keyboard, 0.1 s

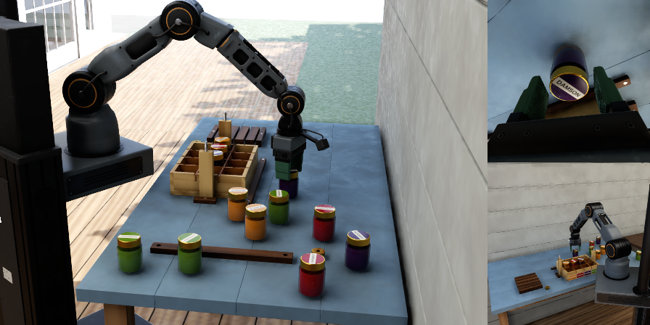R 124 616 1630, 0 100 1, -48 1 -88, 63. Base. Camera 1492, 0 34 94, 100 -1 0

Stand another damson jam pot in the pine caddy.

> x24
